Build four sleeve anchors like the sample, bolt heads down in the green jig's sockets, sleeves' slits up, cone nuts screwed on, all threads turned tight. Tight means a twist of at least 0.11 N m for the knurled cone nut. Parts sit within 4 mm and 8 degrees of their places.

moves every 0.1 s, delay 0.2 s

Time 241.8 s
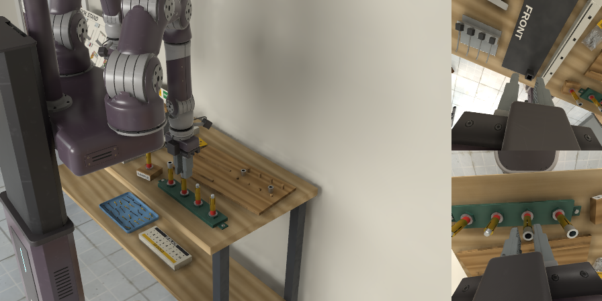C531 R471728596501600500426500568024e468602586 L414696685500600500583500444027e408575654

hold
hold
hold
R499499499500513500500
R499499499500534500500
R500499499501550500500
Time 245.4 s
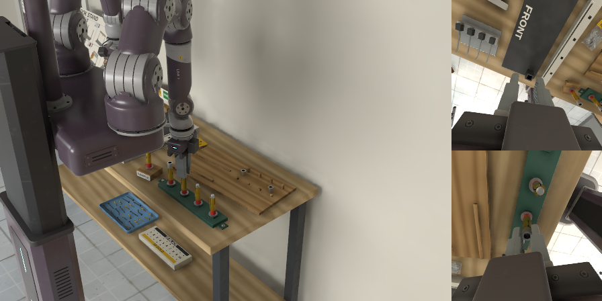C531 R471729596500600500452500412016e468602587 L414696685500600500583500444027e408575654

R500499499500506500500e500500500
R500499499500506500500e500500500
R500499498500507500500e500500500
R500500498500510500500e499500500
R500500499500514500500e500500500
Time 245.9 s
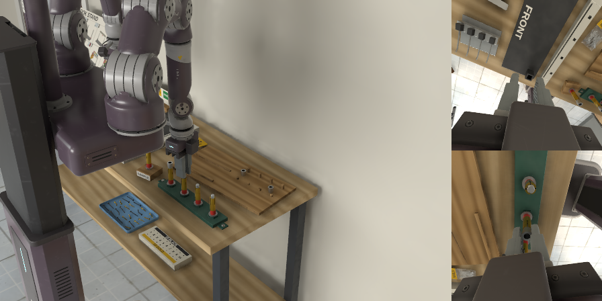C531 R471729596500600500440500420016e468602587 L414696685500600500583500444027e408575654

R500499499500518500500e499500501
R500499499500519500500e499500500
R500500499500519500500e499500500
R500500499500520500500e499500500
R500500499500517500500e499500499
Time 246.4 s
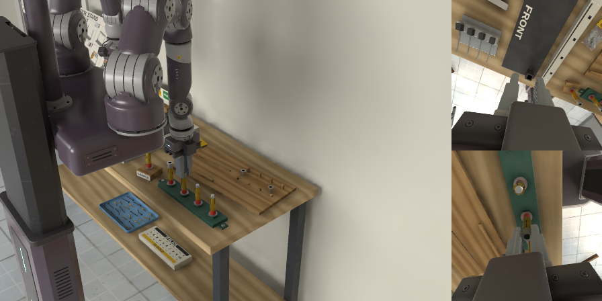C531 R471729596500600500418500443015e468602587 L414696685500600500583500444027e408575654

R500499499500493500500
R500499499500487500500
hold
hold
hold
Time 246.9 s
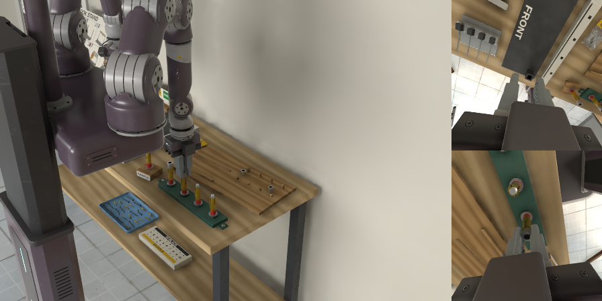C531 R471729596500600500417500444015e469602587 L414696685500600500583500444027e408576654

R500499499500500500512
hold
hold
hold
R499500498501491500500
R499500498501472500500
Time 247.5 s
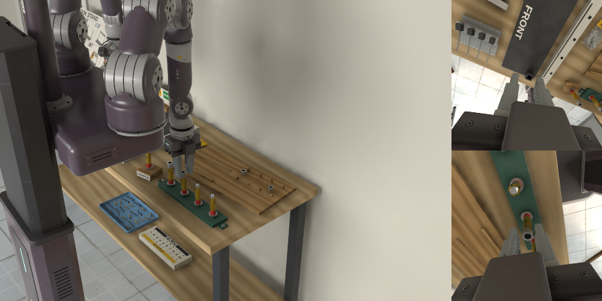C531 R471729597500600500417500444027e469602588 L414696685500600500583500444027e408575654

R500499498500457500500
R500499499500451500500
R500499499500450500500
R500499499500450500500
R500495498500460500500
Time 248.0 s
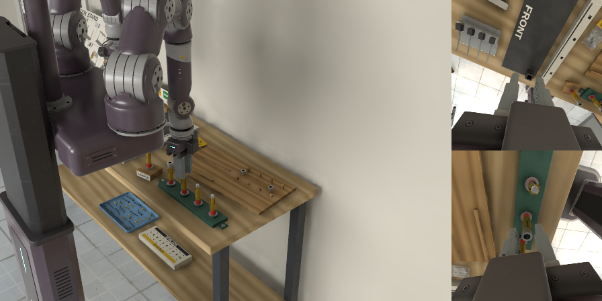C531 R471729596500600500465500406027e468602587 L414696685500600500583500444027e408576654

R500486498500479500500
R504479502501492500500
R514476508500493500500
R522481512500489500500
R524493513500486500500
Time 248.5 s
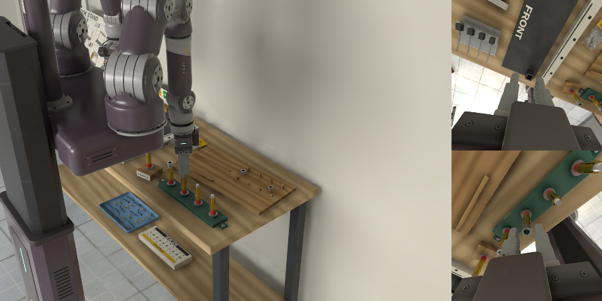C531 R473721598500600501515501401027e471595588 L414696685500600500583500444027e408576654

R524502513500486500500
R520506511500487500500
R517506509500488500500
R516505508500489499500
R519505510500487499500
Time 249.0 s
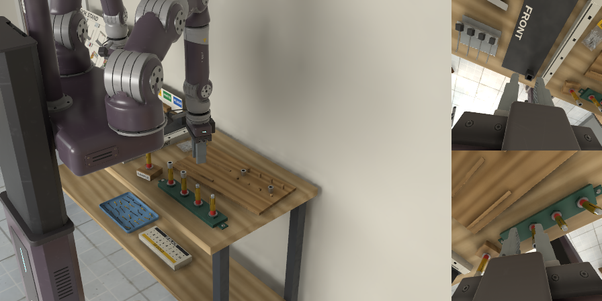C531 R484721604499600500537501407027e481595594 L414696685500600500583500444027e408575654

R523507513500484499500
R526509515500482499500
R528509516501481499500
R528509516501481500500
R527508516500482500500
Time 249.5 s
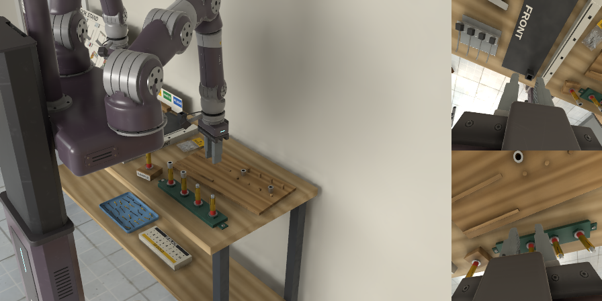C531 R495725611500600500561500421027e487601593 L414696685500600500583500444027e408575654

R527509516500482499500
R526510515501481499500
R526514515501482500500
R524520514501483500500
R518523509501488499500
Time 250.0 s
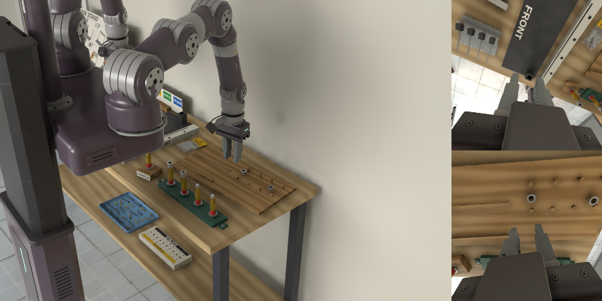C531 R511731621499600500586500449027e494613592 L414696685500600500583500444027e408575654

R509521504501494499500
R502515501
hold
hold
R500499499500500500500
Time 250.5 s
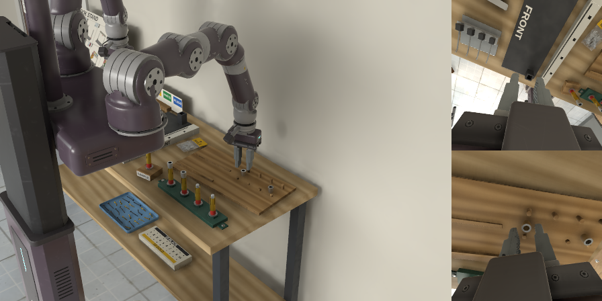C531 R516740623500600500591500459027e495625591 L414696685500600500583500444027e408575654

hold
hold
R499500499
R499504499
R500509498
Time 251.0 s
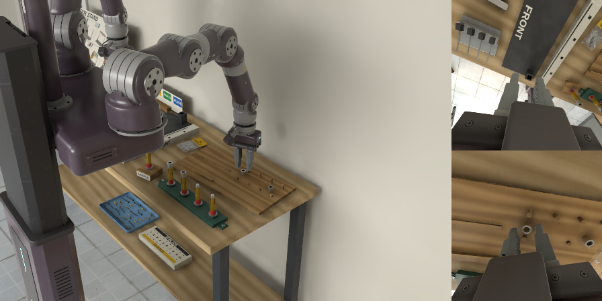C531 R516740624500600500591500459027e495625591 L414696685500600500583500444027e408575654

R500510498
R500508499
hold
hold
R500499499
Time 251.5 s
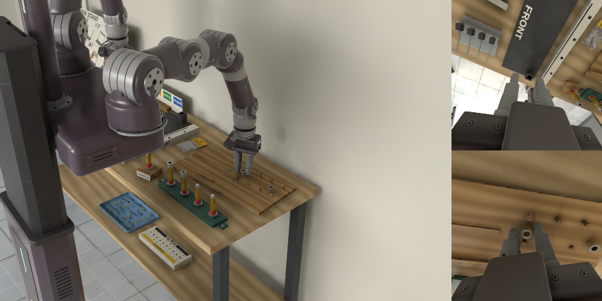C531 R516745623500600500591500459027e495630591 L414696685500600500583500444027e408575654

hold
R500499499500500500473
R500499499
hold
hold
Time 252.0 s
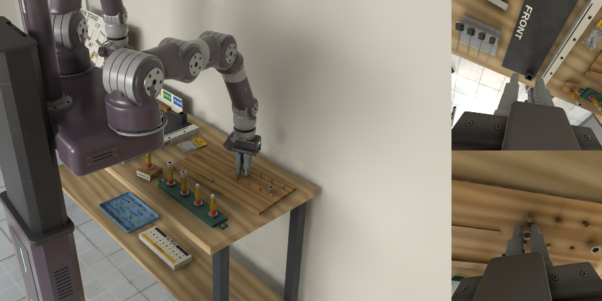C531 R516745624500600500591500459015e495630590 L414696685500600500583500444027e408575654

R500497499
R500488499
R499478498500499500500
R494471493500493500500
R490470488500487500500
R487476485500482500500
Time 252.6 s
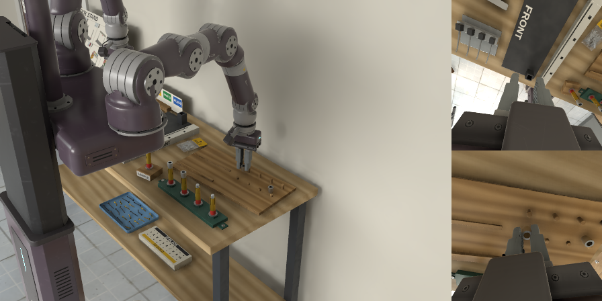C531 R516737623500600501593500463015e495621591 L414696685500600500583500444027e408575654

R485484483499480500500
R484490482499480500500
R484493482500480501500
R484494482500479501500
R484495481500479500500
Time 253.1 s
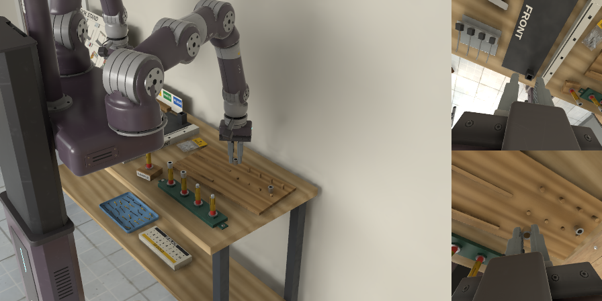C531 R507729614500600501600500500015e493608591 L414696685500600500583500444027e408575654

R484495481500480500500
R483495481499480500500
R484494482499480500500
R484495482500480500500
R484495482500480501500
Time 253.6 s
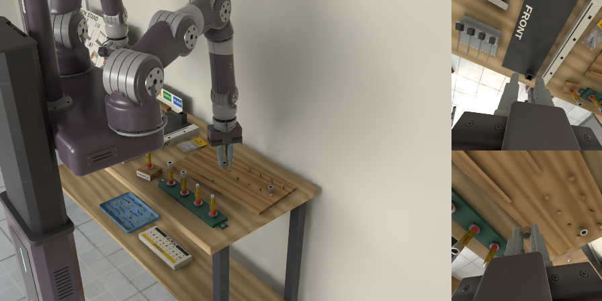C531 R499727606501600500594499533015e491602591 L414696685500600500583500444027e408575654

R483495481500480501500
R484495482500480500500
R484495481500480500500
R484495482500480500500
R483495481500480500500
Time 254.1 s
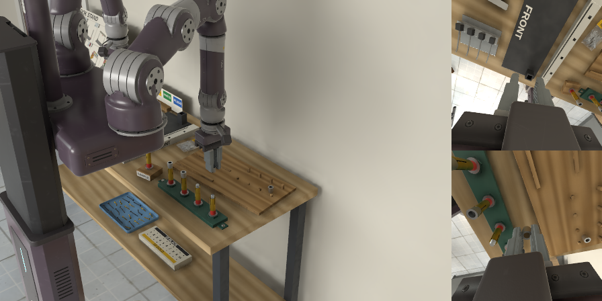C531 R491725597500600501576499565015e488598591 L414696685500600500583500444027e408575654

R482495479500480500500
R481496478500481500500
R482498479500487500500
R484499483500494500500
R490499489500498501500
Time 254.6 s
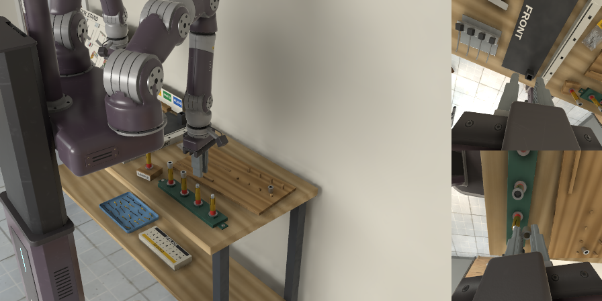C531 R482723587501600501551499586015e484596592 L414696685500600500583500444027e408576654

Re501501506
Re502502505
Re501501506
Re501502506
hold
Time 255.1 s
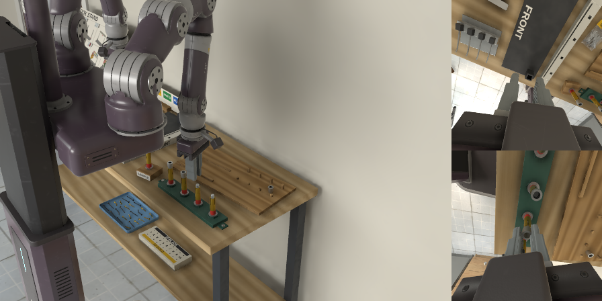C531 R479723585500600501549500587015e483596592 L414696685500600500583500444027e408576654

hold
R503502497
R506504495
R506505495
R503505496
R501504498
R500503499
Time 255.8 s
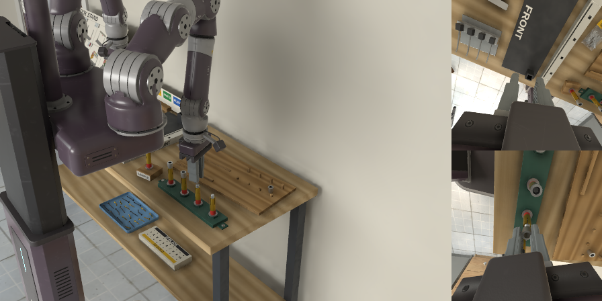C531 R481725583500600501549500587015e486599592 L414696685500600500583500444027e408575654

R500503499
R500503498
R500502498
R500502499
hold
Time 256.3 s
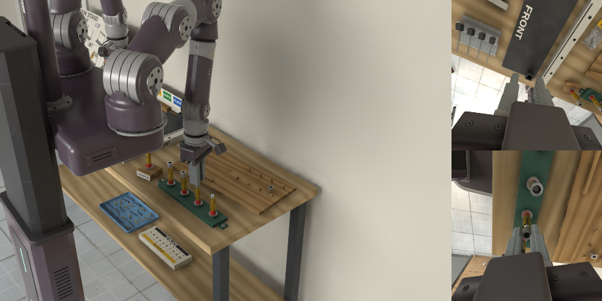C531 R481727583500600501549500587015e486601592 L414696685500600500583500444027e408576654

hold
R500500499500522500500
R500499499500543500500
R500499499500553500500
R500499499500554500500
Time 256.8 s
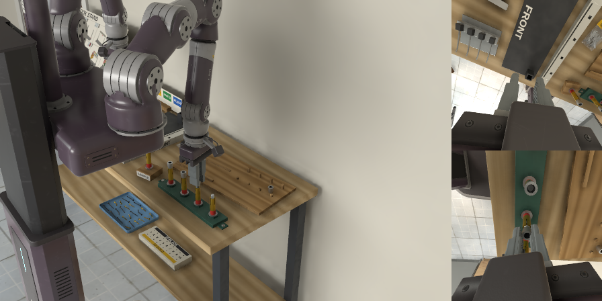C531 R482727583500600501579499561015e486601592 L414696685500600500583500444027e408576654

R500499499500554500500
R501499499500554500500
R501499499500554500500
R501499499500554500500
R501500499500554500500
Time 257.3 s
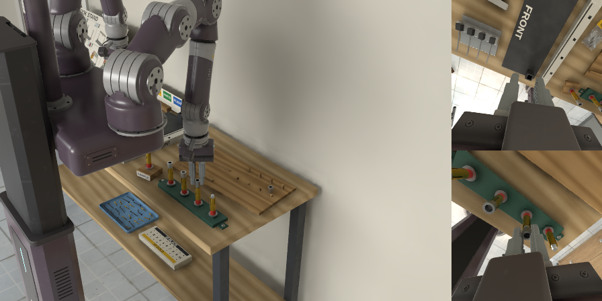C531 R482727583500600501598500478015e486601592 L414696685500600500583500444027e408575654

R501500498500554500500
R500499498500554500500
R500500498500554500500
R500500498500554500500
R500500498500554500500
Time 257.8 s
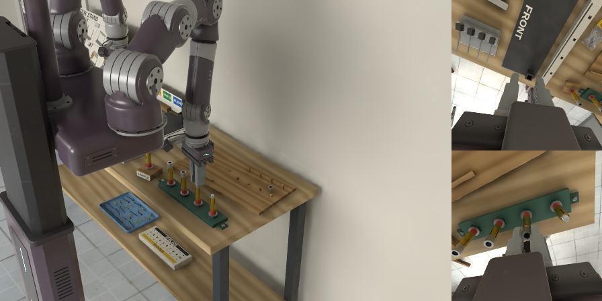C531 R482727583500600500536501407015e486601591 L414696685500600500583500444027e408576654

R500500498500554500500
R500500498499554500500
R500500498499554500500
R500500498500554500500
R500500498500554499500e500501504 Le500500499
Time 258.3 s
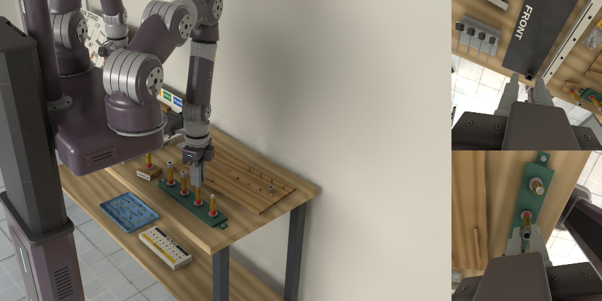C531 R482727583499600500443500418015e486601591 L414696685500600500583500444027e408576654

R499500498500554500500
R499500499500555500500
R499500499500551500500
R499500499500532500500
R500500499500512500500
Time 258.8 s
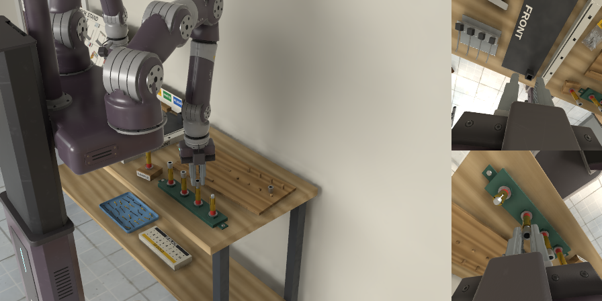C531 R482727583500600501400500500015e487601592 L414696685500600500583500444027e408576654

hold
hold
R500500499500500499510
R500500499500500499509
hold
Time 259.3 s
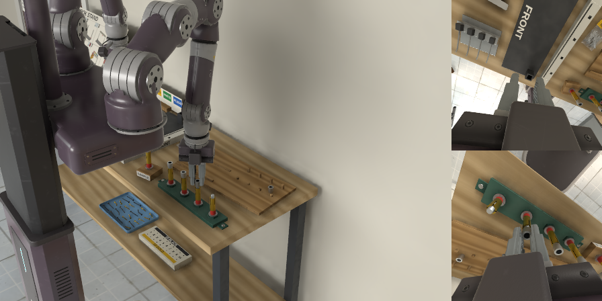C531 R482727583500600500401500511025e486601592 L414696685500600500583500444027e408576654

hold
R500499499501497500500
R500499499501479500500
R500499500500459500500
R500499500500448500500
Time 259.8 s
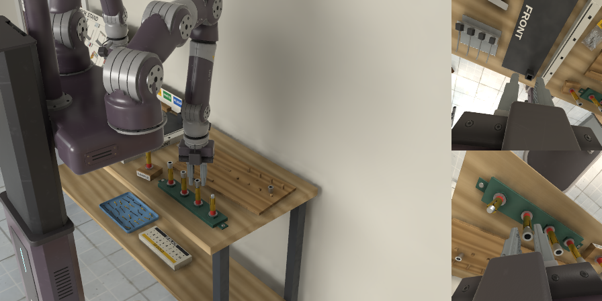C531 R482727583500600501400500491024e486601592 L414696685500600500583500444027e408576654

R500499499500445500500
R500499499500445500500
R500500499500446500500
R499500499500446500500
R500499498501446500500
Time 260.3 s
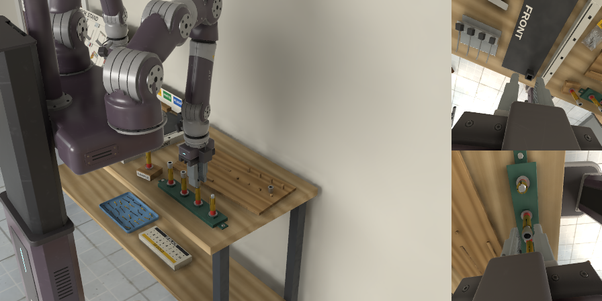C531 R482727583500600500452500412024e486601592 L414696685500600500583500444027e408576654

R500499499501446500500
R500499499500446500500
R499500499500446500500
R500500498500446500500
R500499499500446500500
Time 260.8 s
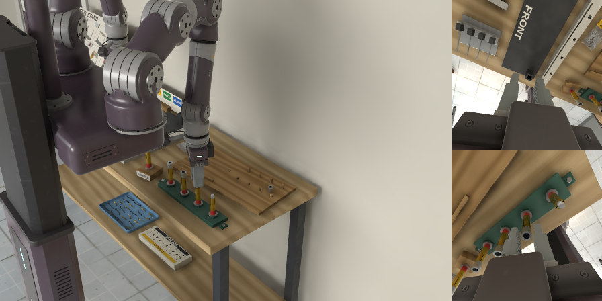C531 R482727583500600501546501411024e486601591 L414696685500600500583500444027e408576654

R500499499500446500500
R500499499501446500500
R500499498501446500500
R500499499500446499500
R500500499500446499500
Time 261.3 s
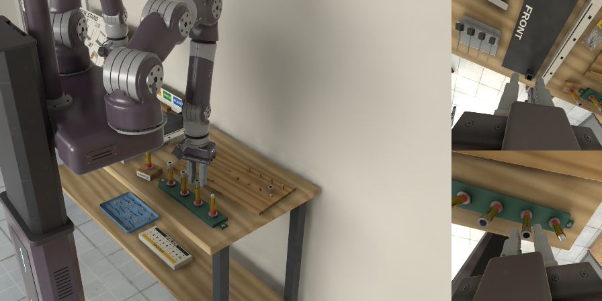C531 R482727583500600501599501489024e486601591 L414696685500600500583500444027e408576654

R499500499500446500500
R500499499501445500500
R500499499501445500500
R500500498500446500500
R500500499500446499500
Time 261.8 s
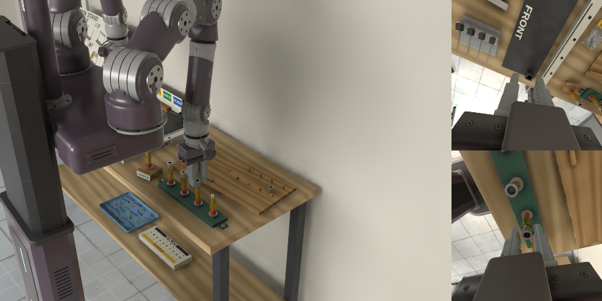C531 R482727583500600501571500570024e486601590 L414696685500600500583500444027e408576654

R500499499501446499500
R499499499501446500500
R499499499500446500500
R500499499500446500500
R500499499500449500500
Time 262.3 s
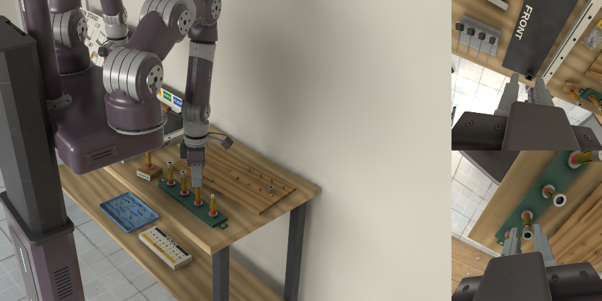C531 R482727583500600500472500596024e485601590 L414696685500600500583500444027e408576654

R500500499500468500500
R500500498501488500500
R500499498501498500500
hold
hold
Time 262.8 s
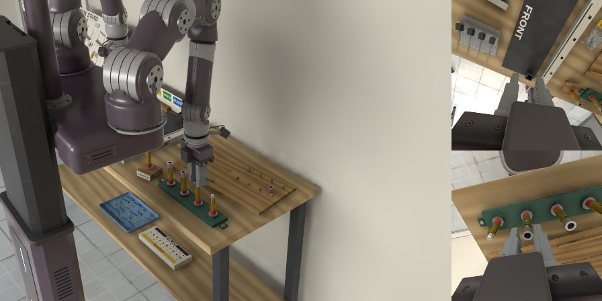C531 R482727583500600501438499578024e486601590 L414696685500600500583500444027e408576654

R500500499500500500476
hold
hold
hold
R499500499500504500500
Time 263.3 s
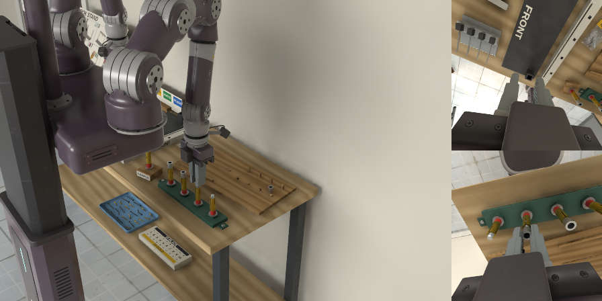C531 R482727583500600501437499578015e486601590 L414696685500600500583500444027e408576654

R499500499500522500500
R500500499500542500500
R500500498500552500500
R500500498500554500500
R500500499500555500500
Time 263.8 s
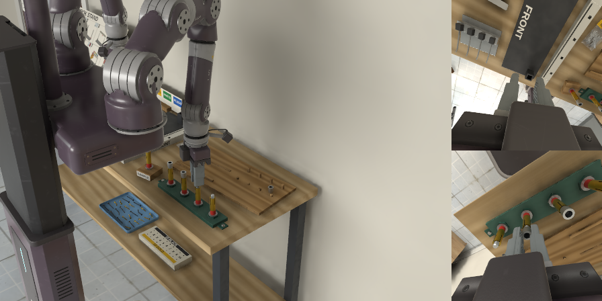C531 R482727583500600501492499600015e485601590 L414696685500600500583500444027e408576654

R500500499500555500500
R500500499500554500500
R500500499500554500500
R500500499499555500500
R500500499500555500500
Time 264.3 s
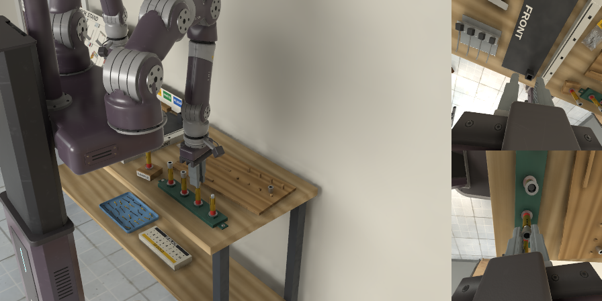C531 R482727583500600501579499561015e485601590 L414696685500600500583500444027e408576654

R500500499500555500500
R500500498500554500500
R500500498500554500500
R500500498500555500500
R500500499500555500500
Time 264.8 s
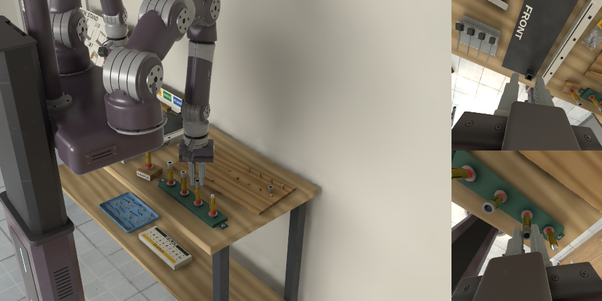C531 R482727583500600501597500477015e485601590 L414696685500600500583500444027e408576654

R500500499500554500500
R500500499500554500500
R501500499500555500500
R501500499500555500500
R500500498500555500500
